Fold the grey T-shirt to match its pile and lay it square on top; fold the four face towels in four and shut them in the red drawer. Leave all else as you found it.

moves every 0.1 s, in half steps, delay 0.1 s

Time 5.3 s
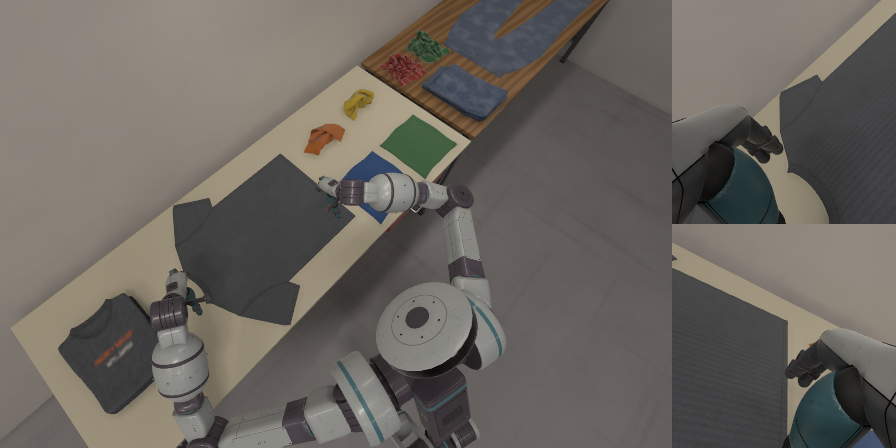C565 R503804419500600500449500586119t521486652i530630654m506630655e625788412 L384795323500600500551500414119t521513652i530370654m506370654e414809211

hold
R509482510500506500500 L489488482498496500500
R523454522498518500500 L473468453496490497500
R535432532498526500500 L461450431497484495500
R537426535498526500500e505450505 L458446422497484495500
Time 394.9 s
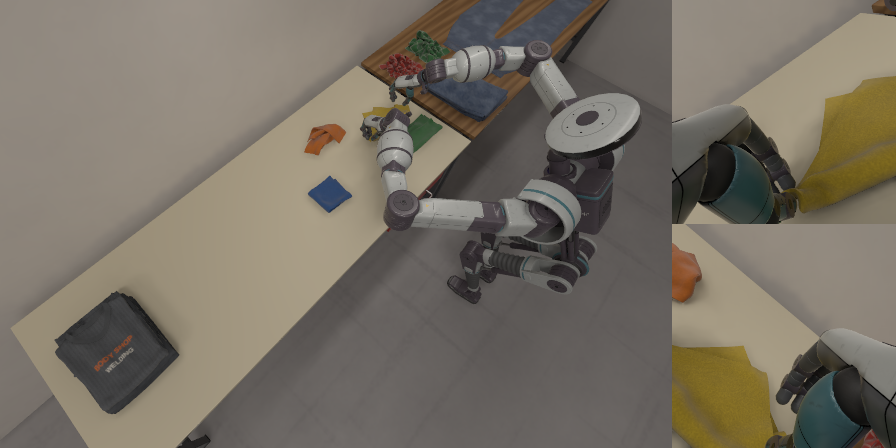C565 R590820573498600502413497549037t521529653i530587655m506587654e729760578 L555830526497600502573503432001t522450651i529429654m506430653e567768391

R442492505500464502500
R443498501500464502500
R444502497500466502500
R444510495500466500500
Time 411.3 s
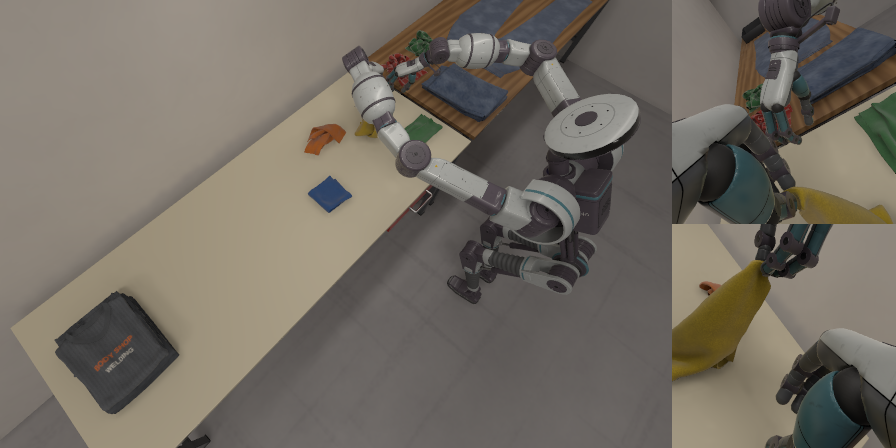C565 R588811582486599501401486505039t521528653i530588654m506588654e736761580 L551783553502600503439503421000t523450651i529428654m506431653e580756438

hold
hold
hold
L500496502500498500500
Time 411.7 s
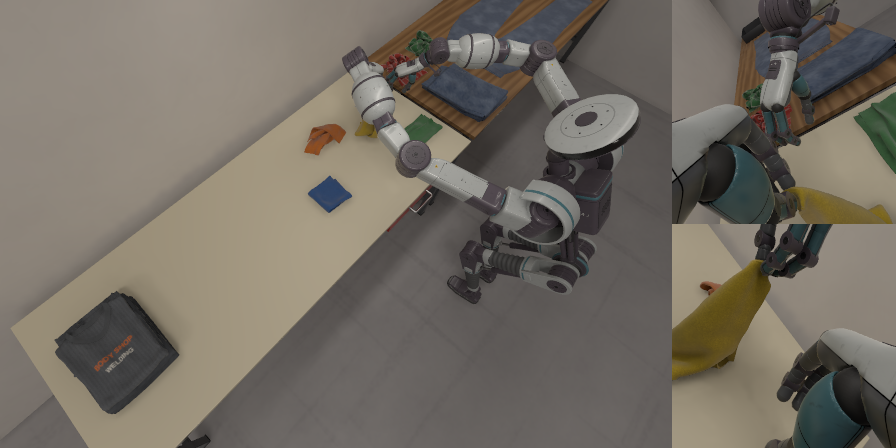C565 R588810582486599501401486505044t521526653i530591654m506591654e736761580 L551783553502600503439503421000t523450651i529428654m506431653e580756438

L493472505500486500500
L488444510500472500500
L486428512502464500500
L486430512502462500500
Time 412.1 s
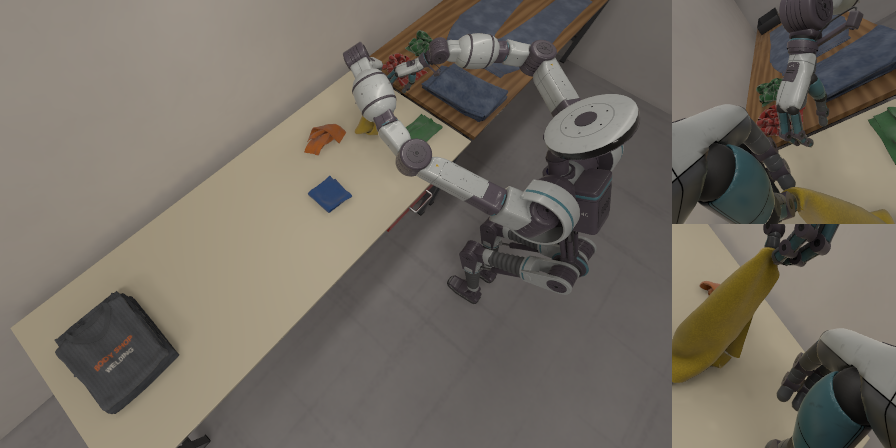C565 R588810582486599501401486505044t521526653i530591654m506591654e736761580 L550776554502600503450503414000t523450651i529428654m506431653e580754437

L486436514500462500500
L486438514500462502500
L487444514502462502500
L488448512502462502500e502460488
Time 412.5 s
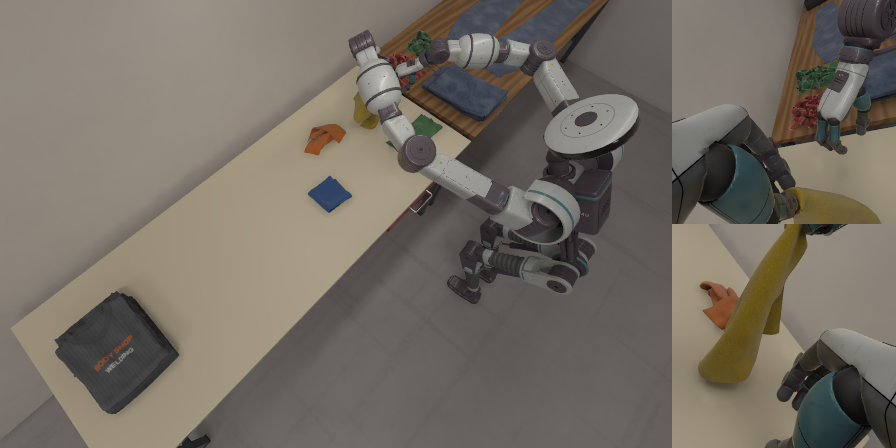C565 R588810582486599501401486505044t521526653i530591654m506591654e736761580 L547763557501600503475503403000t522450651i529429654m506431653e581746436

L488454510502462500500e502464488
L488458510502462500500e504464490
L488464512502464500500
L490474511500464502500
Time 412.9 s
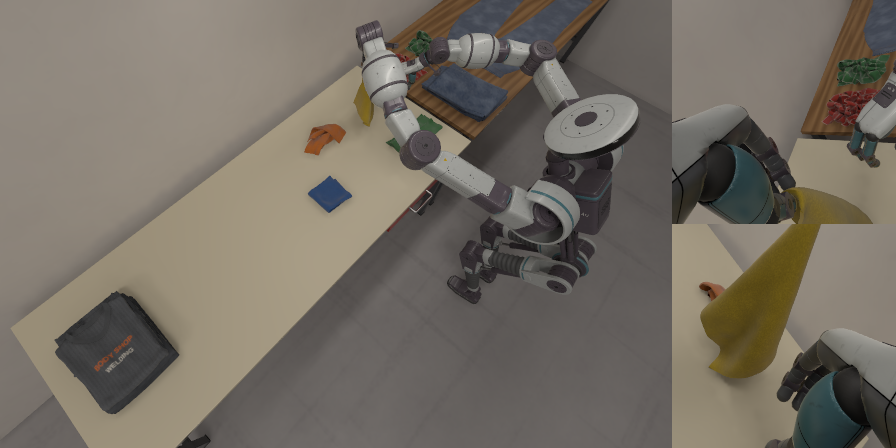C565 R588810582486599501401486505044t521526653i530591654m506591654e736761580 L544753559501600504501504400000t522450651i529429654m506431653e582739434

L492472513500462502500
L492474511500462502500
L490474511502462502500
L490476511502462502500
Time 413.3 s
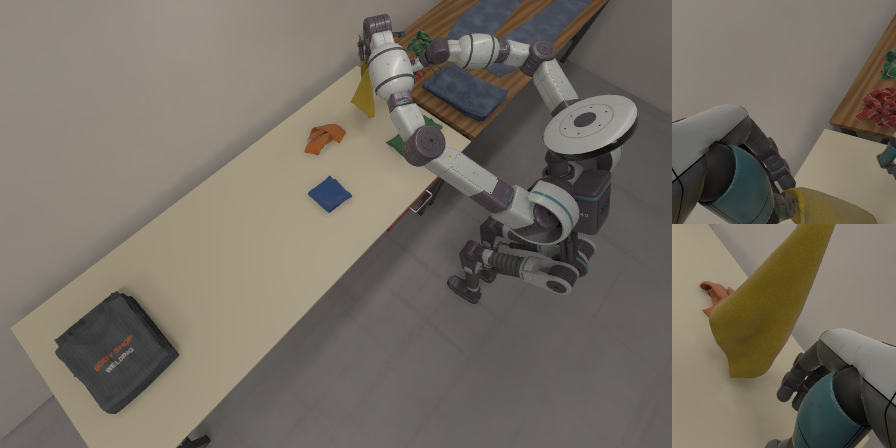C565 R589810582486599501401486505044t521526653i530591654m506591654e736761580 L542748561500600503528503404000t521450651i529429654m506431653e584733434

L492478511500462502500
L494480511500464500500e518466513
L494480511500464500500
L490480509500462502500
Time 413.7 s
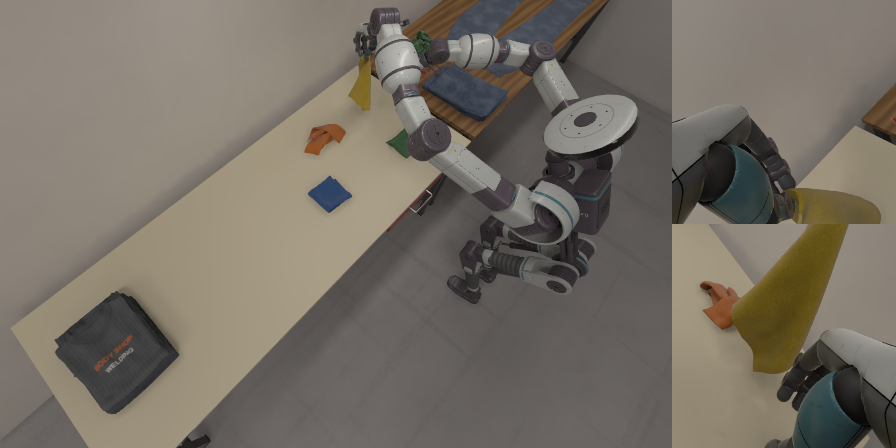C565 R588810582486599501401486505044t521526653i530591654m506591654e736761580 L540743564499600503552503415000t521450651i529429654m506430653e587728436

L492486509500462502500
L492486511500462502500
L494490509500462502500
L496490510500462502500
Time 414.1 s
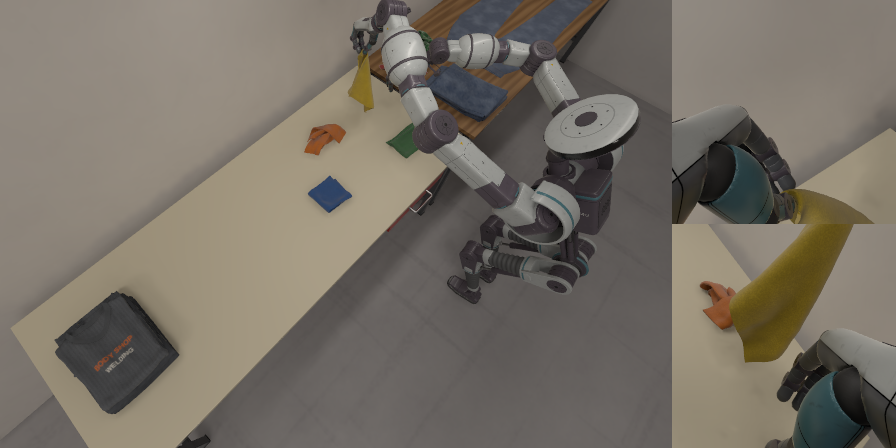C565 R588810582486599501401486505044t521526653i530591654m506591654e736761580 L539741565498600503573503432000t520450651i529429654m506430653e591723441

L495492507500462502500
L496494510500466502500
L497498506500478502500
hold
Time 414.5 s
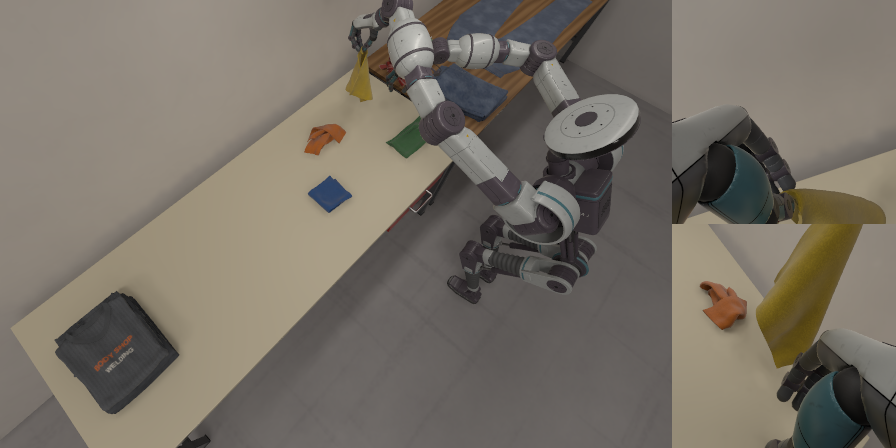C565 R589810582486599501401486505044t521526653i530591654m506591654e736761580 L538739567497600502588504452000t520450651i529429654m506430653e597720448

hold
L500500500
hold
hold
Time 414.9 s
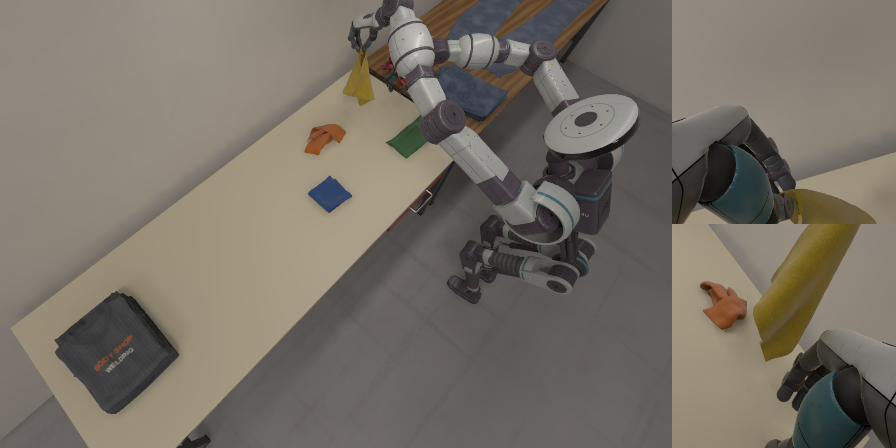C565 R588810582486599501401486505044t521526653i530591654m506591654e736761580 L537739567497600502588504453000t520450651i529429654m506430653e598720449

hold
hold
hold
hold
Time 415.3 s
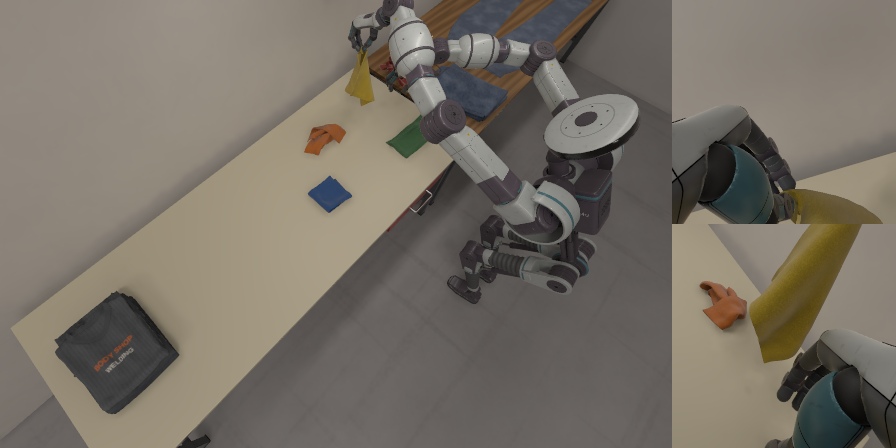C565 R588810582486599501401486505044t521526653i530591654m506591654e736761580 L538739567496600502588504453000t520450651i529429654m506430653e598720449

hold
hold
hold
hold
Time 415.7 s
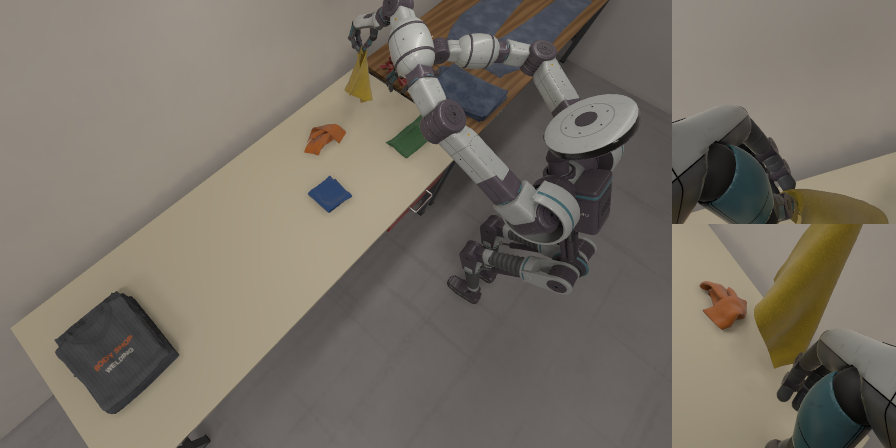C565 R588810582486599501401486505044t521526653i530591654m506591654e736761580 L538739567496600502588504453000t520450651i529429654m506430653e598720449

hold
hold
hold
hold
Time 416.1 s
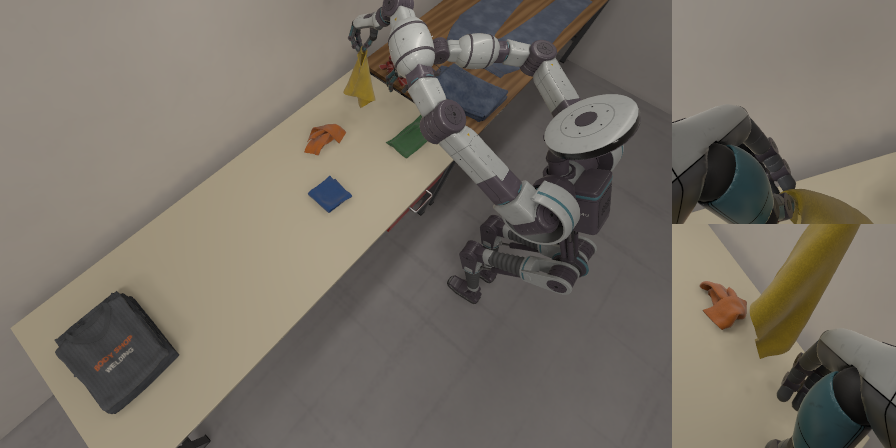C565 R588810582486599501401486505044t521526653i530591654m506591654e736761580 L538739567496600502588504453000t520450651i529429654m506430653e598720449

hold
hold
hold
hold
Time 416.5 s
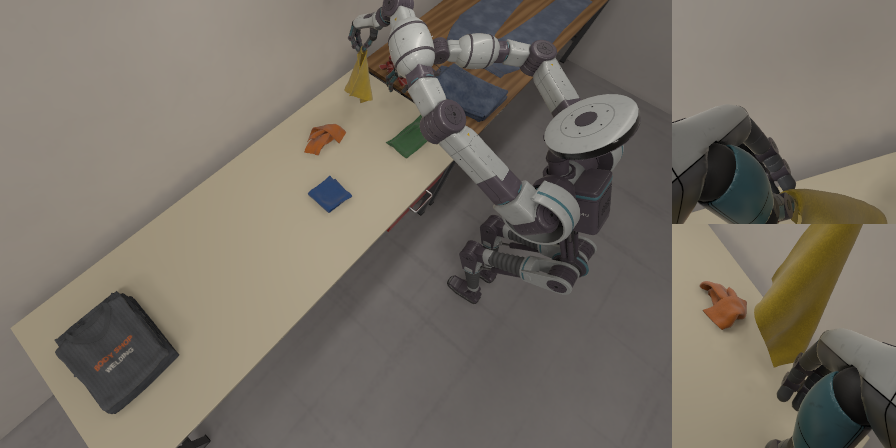C565 R588810582486599501401486505044t521526653i530591654m506591654e736761580 L538739567496600502588504453000t520450651i529429654m506430653e598720449

hold
hold
hold
hold
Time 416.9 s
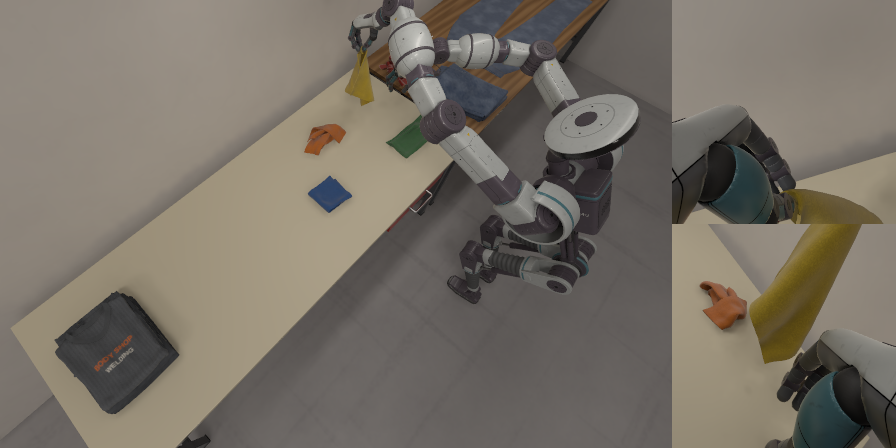C565 R588810582486599501401486505044t521526653i530591654m506591654e736761580 L538739567496600502588504453000t520450651i529429654m506430653e598720449

hold
hold
hold
hold
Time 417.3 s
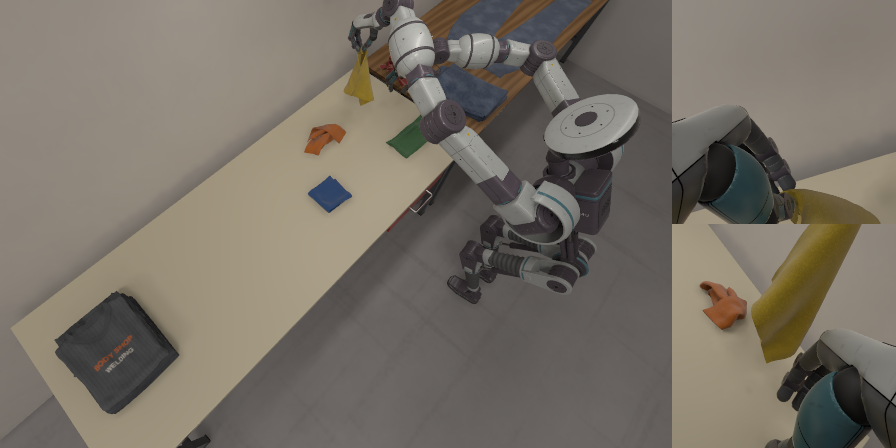C565 R588810582486599501401486505044t521526653i530591654m506591654e736761580 L538739567496600502588504453000t520450651i529429654m506430653e598720449

hold
hold
hold
hold
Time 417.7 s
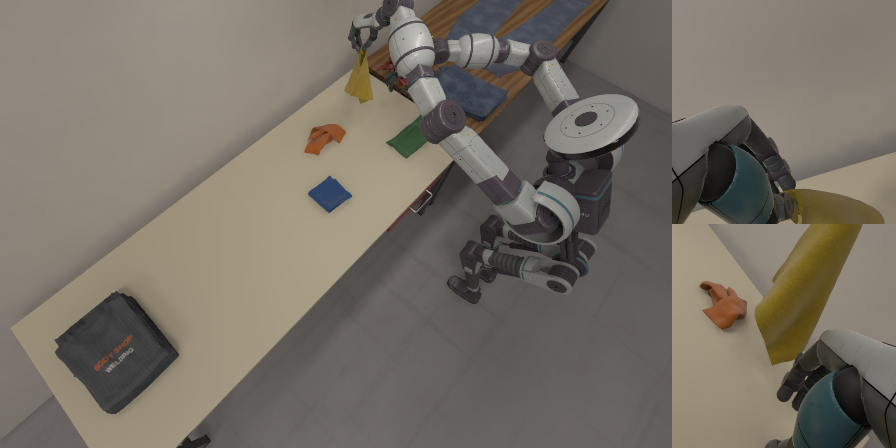C565 R588810582486599501401486505044t521526653i530591654m506591654e736761580 L538739567496600502588504453000t520450651i529429654m506430653e598720449

hold
hold
hold
hold
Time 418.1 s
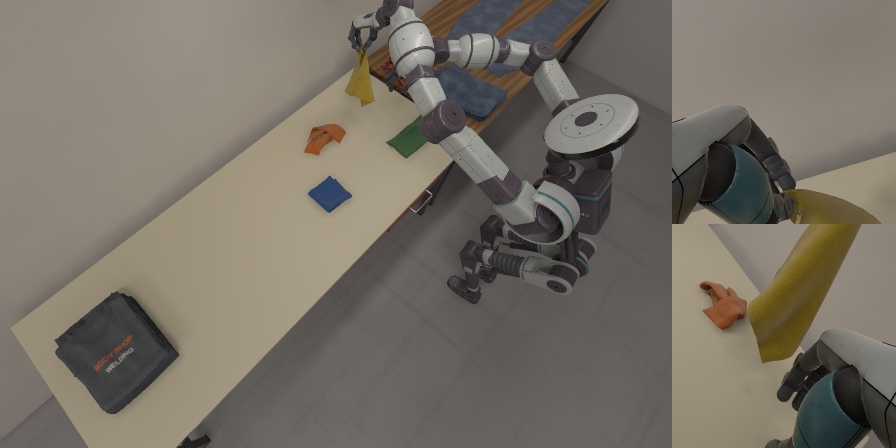C565 R588810582486599501401486505044t521526653i530591654m506591654e736761580 L538739567496600502588504453000t520450651i529429654m506430653e598720449

hold
hold
hold
hold
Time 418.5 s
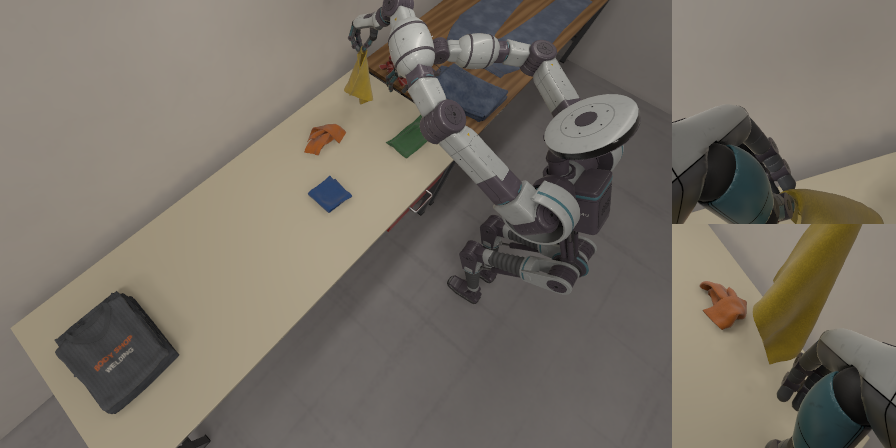C565 R588810582486599501401486505044t521526653i530591654m506591654e736761580 L538739567496600502588504453000t520450651i529429654m506430653e598720449

hold
hold
hold
hold
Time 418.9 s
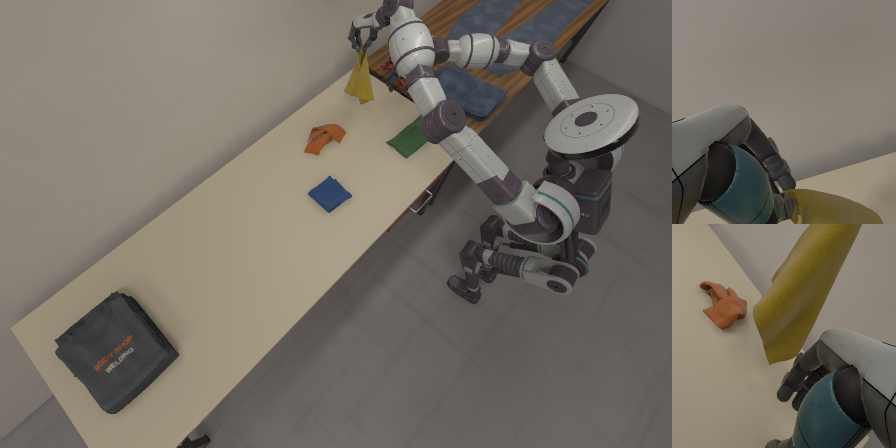C565 R588810582486599501401486505044t521526653i530591654m506591654e736761580 L538739567496600502588504453000t520450651i529429654m506430653e598720449

hold
hold
hold
hold
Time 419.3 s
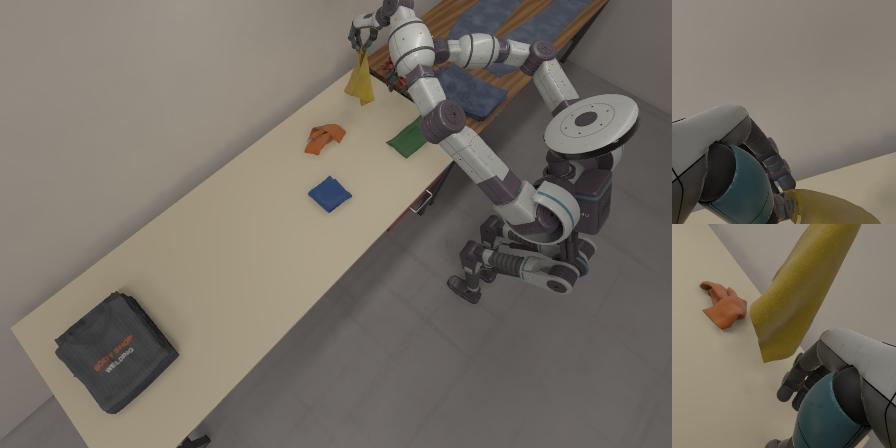C565 R588810582486599501401486505044t521526653i530591654m506591654e736761580 L538739567496600502588504453000t520450651i529429654m506430653e598720449

hold
hold
hold
hold
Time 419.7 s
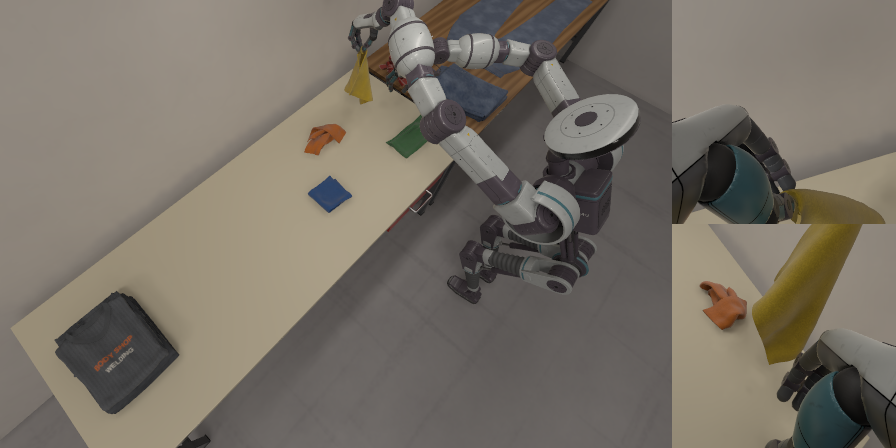C565 R588810582486599501401486505044t521526653i530591654m506591654e736761580 L538739567496600502588504453000t520450651i529429654m506430653e598720449

hold
hold
hold
hold
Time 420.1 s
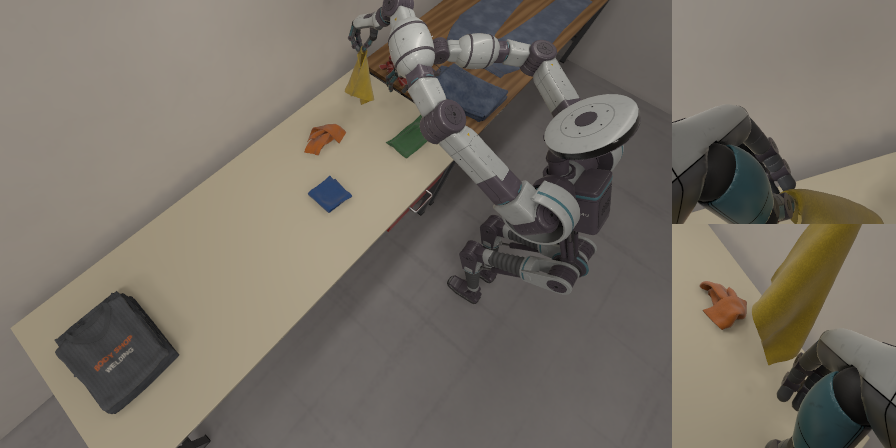C565 R588810582486599501401486505044t521526653i530591654m506591654e736761580 L538739567496600502588504453000t520450651i529429654m506430653e598720449

hold
hold
hold
hold
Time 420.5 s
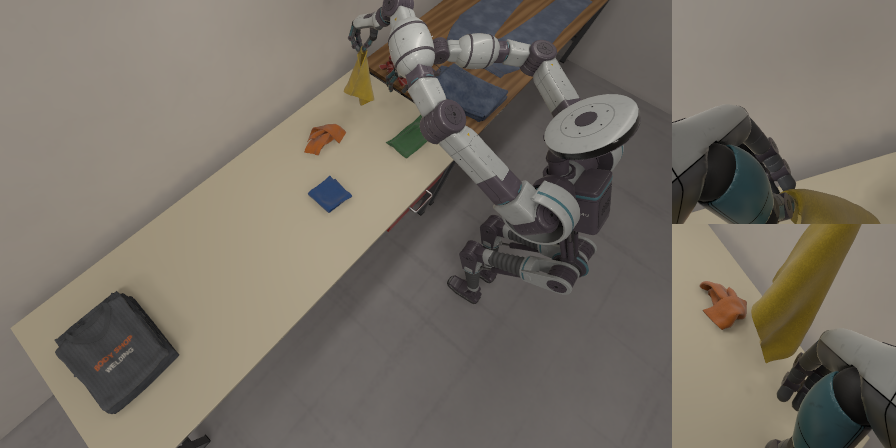C565 R588810582486599501401486505044t521526653i530591654m506591654e736761580 L538739567496600502588504453000t520450651i529429654m506430653e598720449

hold
hold
hold
hold
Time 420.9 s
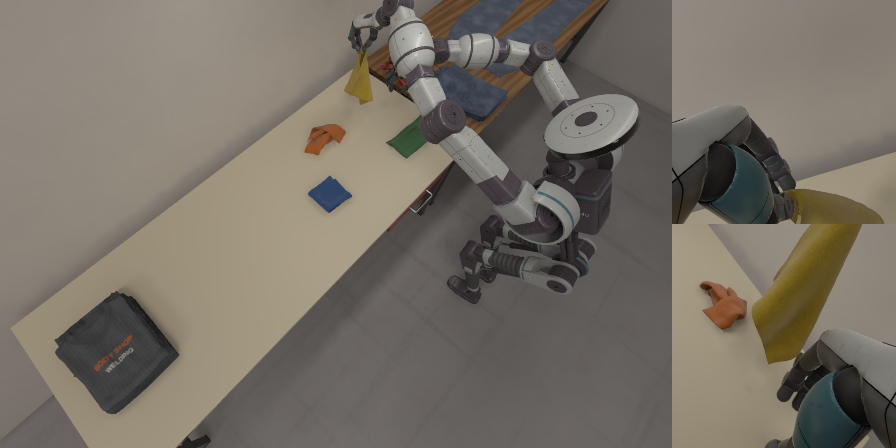C565 R588810582486599501401486505044t521526653i530591654m506591654e736761580 L538739567496600502588504453000t520450651i529429654m506430653e598720449

R496500497 L505516481500498500500e481492468
R490500496500500498500 L509534461500494500500
R487500494 L507544448500492498500
R483498493500500498500 L507542448500492498500
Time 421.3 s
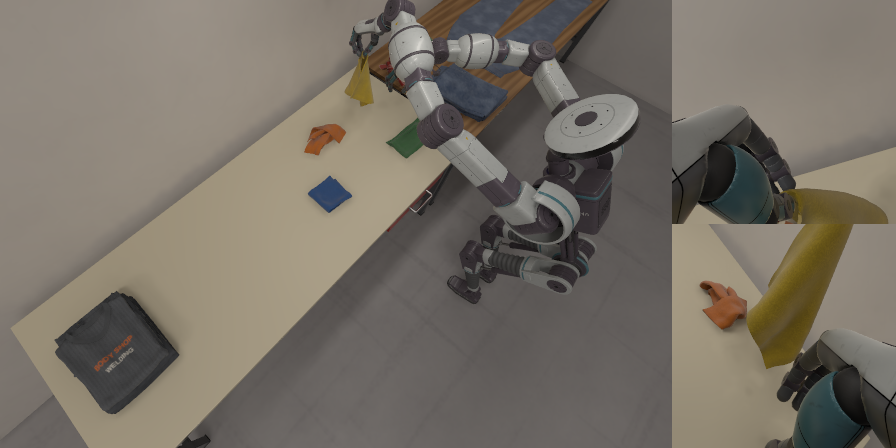C565 R588810582487599501401487505044t521526653i530591654m506591654e735761579 L539744563496600502589504456000t520450651i529429654m506430653e595719443

R485500493500498498500 L508542451498494498500
R487502496500496498500 L512542453498494500500
R487502496500496498500 L512542453498494498500
R483504493498496498500 L512542451500494498500e475502443
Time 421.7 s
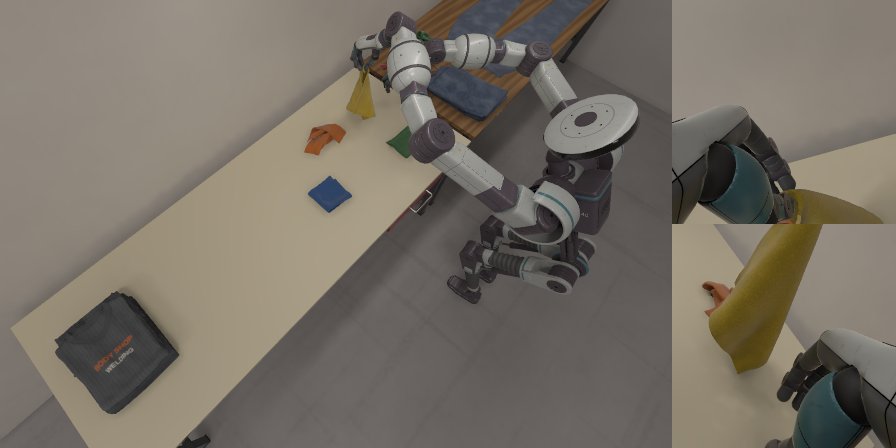C565 R585811580488599501401488503044t521526653i530591654m506591654e731761579 L541752553496600502592504460000t520450651i529430654m506430653e587721430

R481504491501496496500 L510542451500494498500
R481506491501496496500 L510542451500494500500
R481506493500496498500 L512544453498494498500
R479510492500496498500 L512544455498494498500
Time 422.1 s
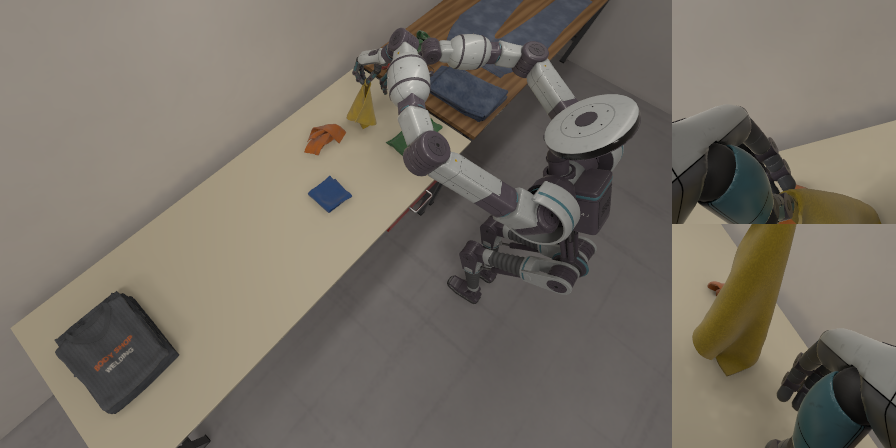C565 R581812578491600500400491500044t521526653i530591654m506591654e726761577 L543761542496600502593505464000t520450651i529430654m506430653e581722418

R479508492500496498500 L510544455498494498500
R477508490500496498500e473498491 L510544453498494500500
R477506490500496498500e473498491 L510542451498494500500e487508455
R477506490500496498500e473500489 L510542451500494500500e489506456
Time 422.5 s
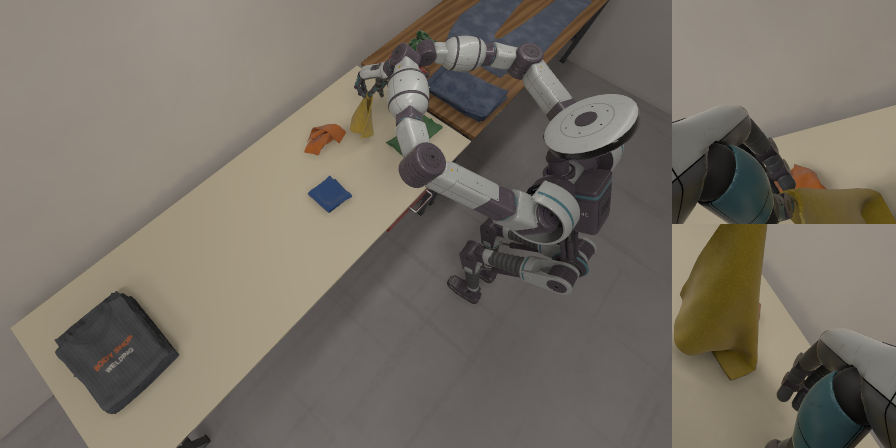C565 R577814577492600500400492497044t521526653i530591654m506591654e721762576 L545770533496600501595504468000t520450651i529430654m506430653e578726409

R476508488500496498500 L510542453500494498500
R476510488500496498500 L510544453498492498500
R474510486500494498500 L510546455498492498500
R472508485500494498500 L510544455500492500500
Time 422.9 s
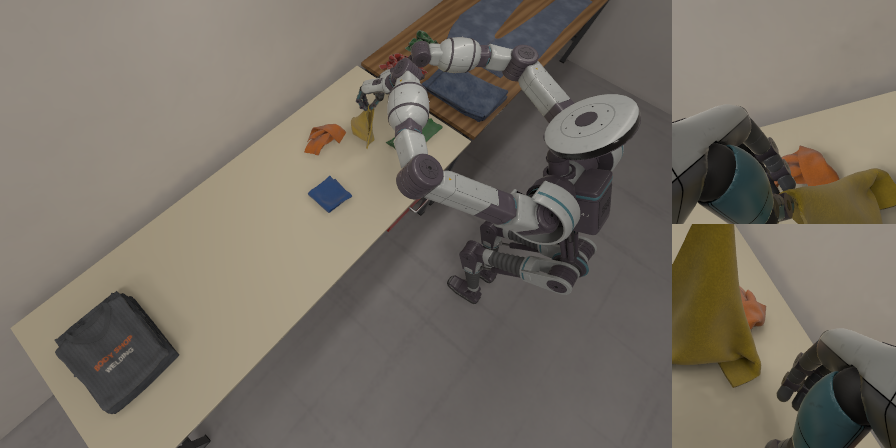C565 R572815574494600500400494494044t521526653i530591654m506591654e715763574 L547779523496600501596504473000t520450651i529430654m506430653e575728400

R470508485500494500500 L510544453500492500500
R468510483500494500500 L510544453498492500500e494510464
R468512485500494498500 L510544453498492498500
R466510482500494498500 L508544455498492498500
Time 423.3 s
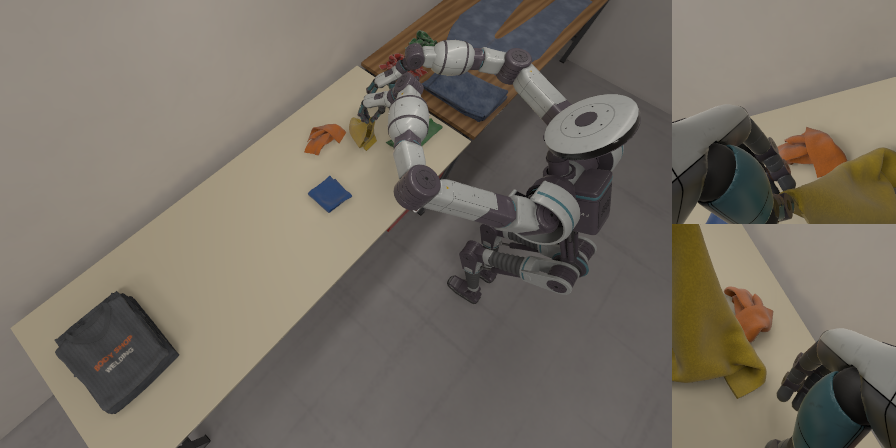C565 R566817571495600499401495490044t521526653i530591654m506591654e708765571 L549788514496600501597504478000t520450651i529430654m506430653e573731392

R464510482500496498500e461500479 L508544453500492500500
R463510480500496498500 L508544453500492500500
R463510480500494500500 L510544453498492500500
R464510482500494500500 L507542457498492500500e496514473
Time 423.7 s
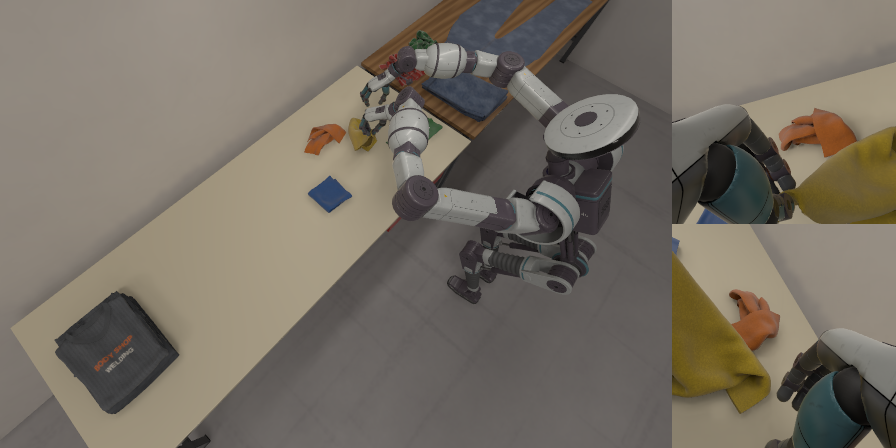C565 R558819567496600499401496486044t521526653i530591654m506591654e700765566 L551797504496600501599504484000t520450651i529430654m506430653e572735385

R478508488 L504528474e499506484
L502510490
R502502500
R502500502
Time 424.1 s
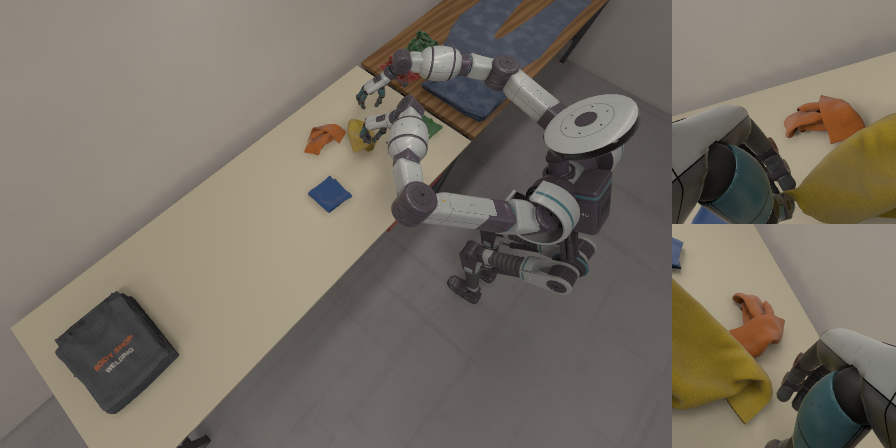C565 R554820565497600499401496484044t521526653i530591654m506591654e694767563 L551802499496600501599504486000t520450651i529430654m506430653e571737380

hold
hold
R498500500
R498500500 L500502500
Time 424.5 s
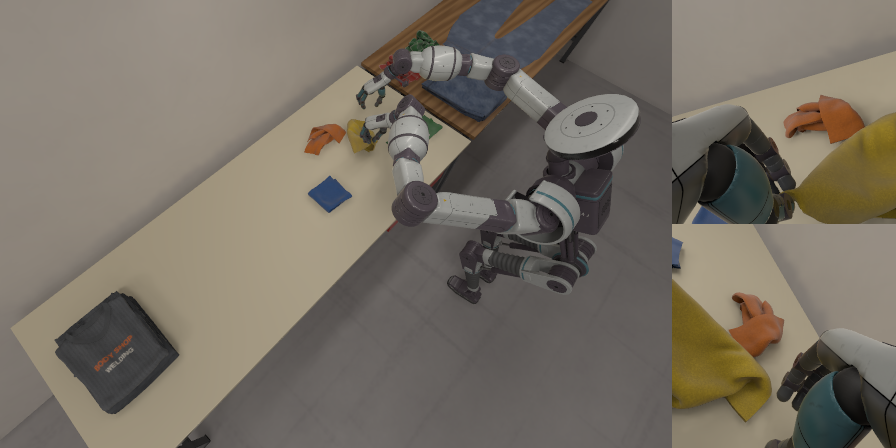C565 R554820565496600499401496484044t521526653i530591654m506591654e695767563 L552802499496600500599504486000t520450651i529430654m506430653e571737380

hold
hold
hold
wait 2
R510492489500512500500 L482500499500508500500
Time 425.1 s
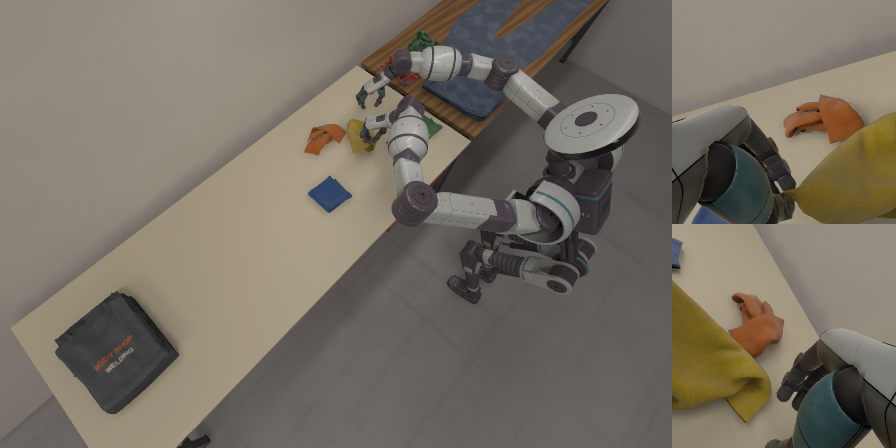C565 R554820565496600499401496484044t521526653i530591654m506591654e694767563 L552802500496600500599504486000t520450651i529430654m506430653e571737381

R520486479500526500500m500499500 L466502496500516500500
R527482470500532500500t500503500i500499500 L458504495500522500500
R526484466500532500500t500501500i500500501e532452515 L460506495502522500500
R524490465500530500500t500501500i500500501e523454510 L458508497502522500500
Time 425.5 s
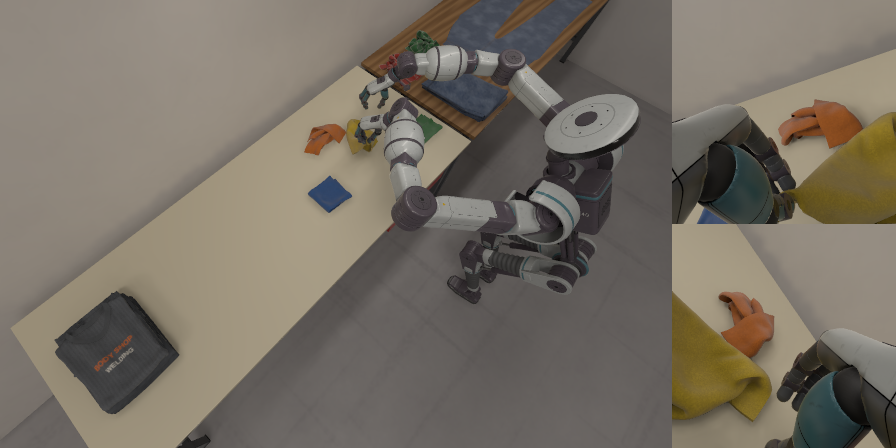C565 R558818561496600500400496501043t521527653i530590654m506590654e699762566 L545803499496600500597504475000t520450651i529430654m506430653e571739377

R522494465500532498500t500505500i500497500m500498500e519458505 L458510499502520500500
R523498461500532498500t500500501i500498499m500500501e512462502 L458510499500520500500e499510482
R521500457500532500500t500503500i500496499m500499500e506466499 L458512499500520500500e499510482
R518500452500530500500t500498500i501500500 L457510501502518500500e498510486
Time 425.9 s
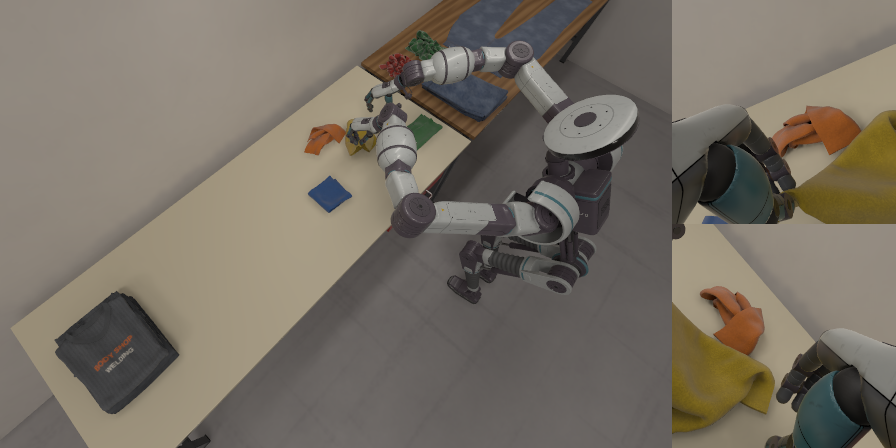C565 R563817554496600501403496523039t521529653i530588654m506589655e704754568 L537805499497600500592503461000t520450651i529430654m506430653e570743373

R516506450500528498500t500499500i500500501m500498500 L460518499502514500500e498516489
R513510447500528498500t500499500m500499500 L461518502502512500500e499510496
R513514449500526498500i500499500m500499500 L463520502500512500500
R510514451500524498500 L465518504502514500500
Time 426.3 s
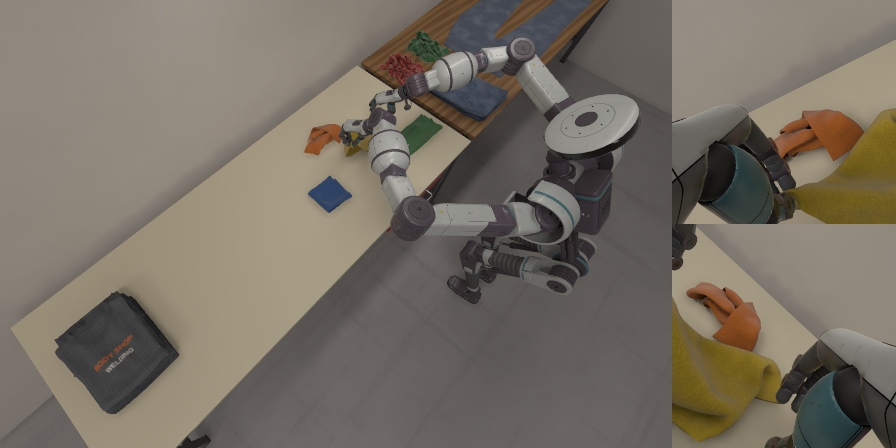C565 R566818543496600502410496543039t521528653i530588655m506588654e703748566 L529808499497600501588503452000t520450651i529430654m506430653e570744371

R508514455500522500500 L471516503502512500500
R503510468500514500500 L482512501
L492504501500502500500
hold
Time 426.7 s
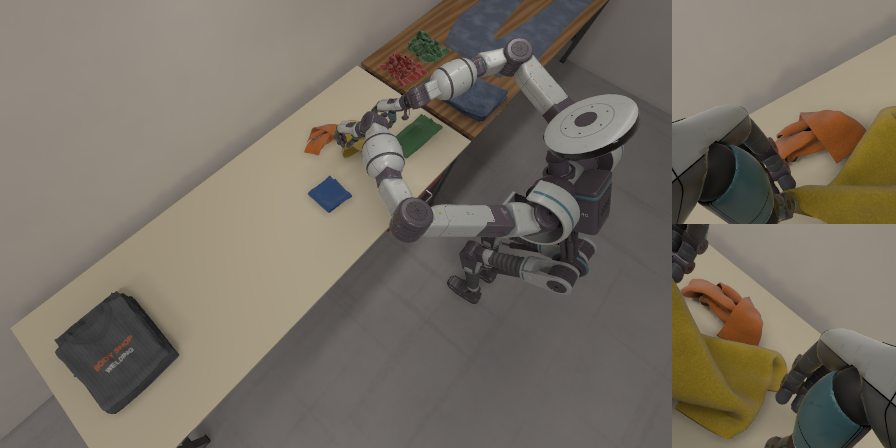C565 R568820536496600502416496554038t521528653i530587655m506588654e699748564 L523811500497600502584503446000t520450651i529430654m506430653e570747371

hold
L502500500
hold
hold
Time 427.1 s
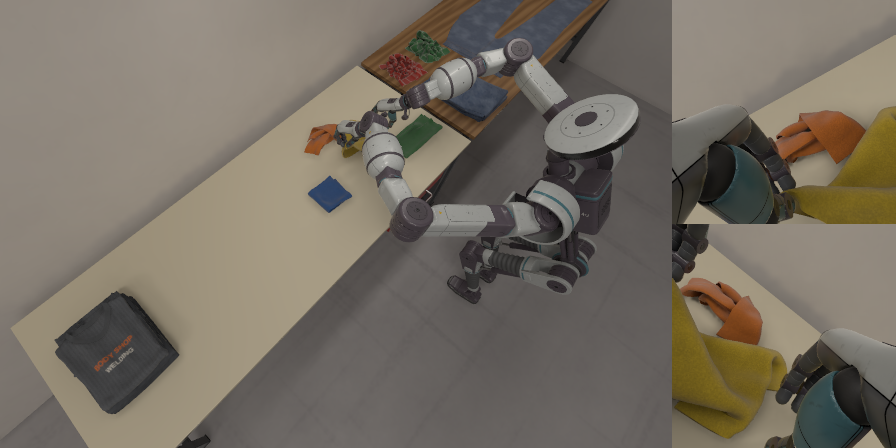C565 R568820536497600502416496554038t521528653i530587655m506588654e699748564 L524811500497600502584503446000t520450651i529430654m506430653e570747371

L502500500
hold
hold
hold
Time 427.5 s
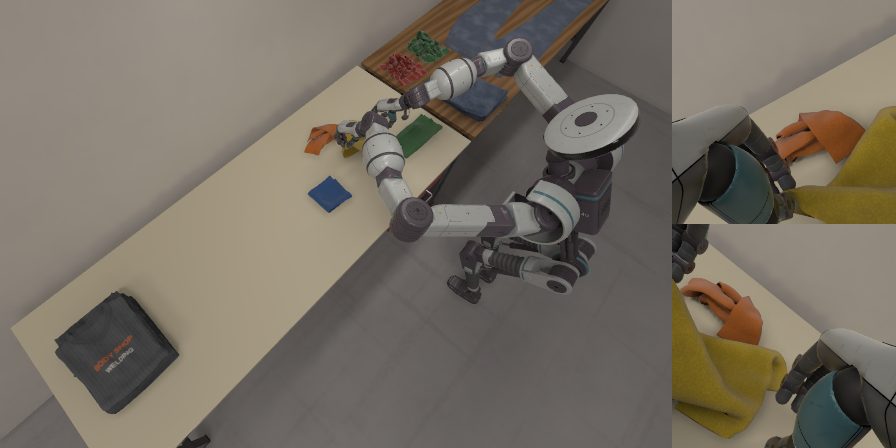C565 R568820536497600502416496554038t521528653i530587655m506588654e699748564 L524811500497600502584503446000t520450651i529430654m506430653e570747371

hold
R497502491500514500500 L494492513500506500500
R495504481500526500500e469488481 L489482529500510500500
R492506474500532498500 L486478538500512500500
R494504477500534498500 L486478538500512500500
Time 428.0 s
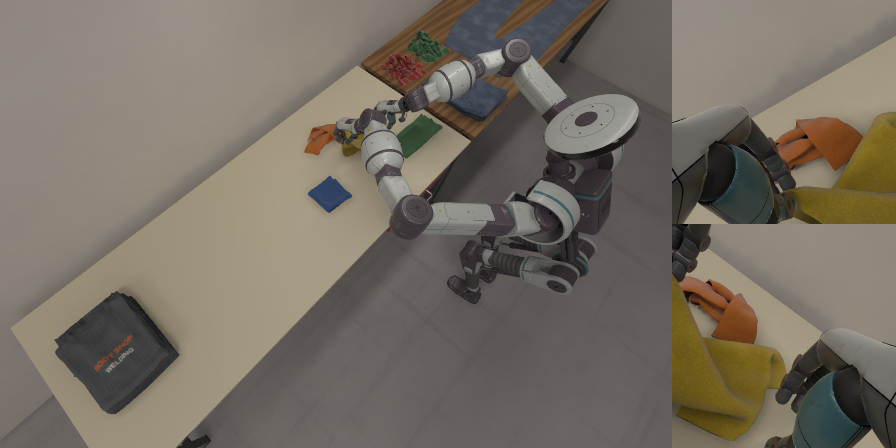C565 R567821533497600502422496563038t521528653i530587655m506588654e696747562 L522808504497600502582503442000t521450651i529429654m506430653e570746373

R494506477500534498500 L486478538502512500500
R494504477502532500500 L488478536502512500500
R494504477502532500500 L488478536500512500500e501492533
R494504477500532498500 L486478536500512500500e503488533
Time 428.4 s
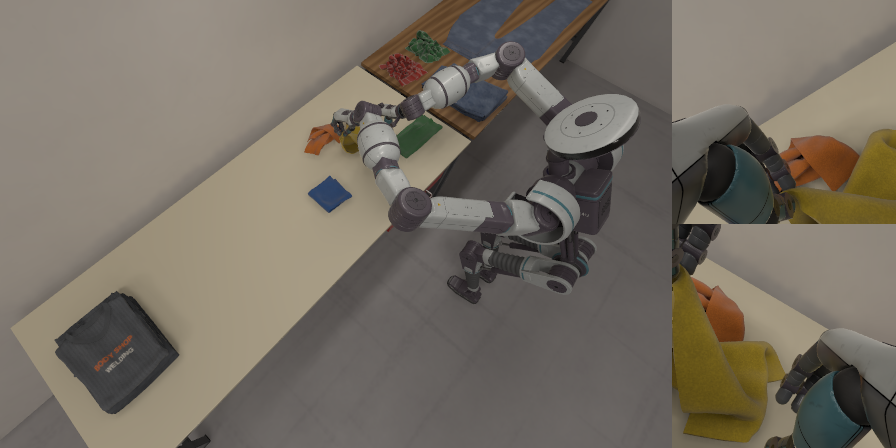C565 R566822529497600503439496579038t521528653i530587655m506588654e688746556 L520804511497600502576503435000t521450651i529429654m506430653e569746380

R493504479500532498500e459496465 L486476538502512500500
R494506477500532498500e458498462 L486478538502512500500
R492502476502532500500e456498460 L486474538502512500500
R494506477502530498500e460506463 L488480535500512500500
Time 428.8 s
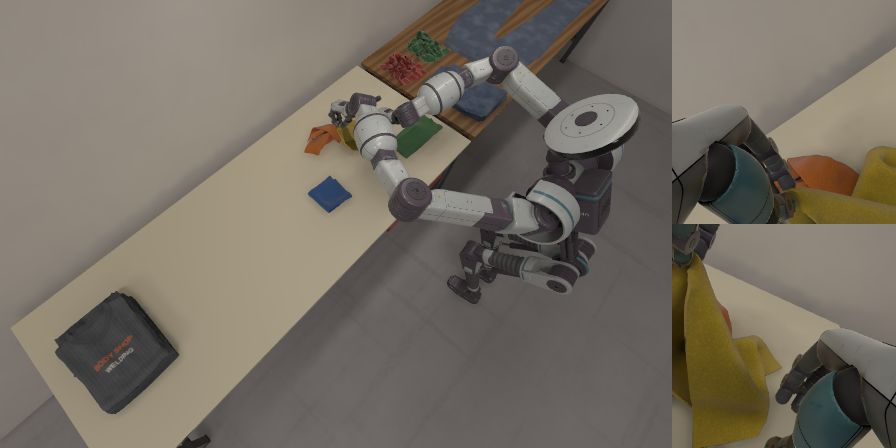C565 R565822525498600503459497591038t521528653i530587655m506588654e680746550 L517799519498600503570503429000t521450651i529429654m506430653e570743387

R496504487500520498500e474504475 L492488521
L496494510
hold
hold
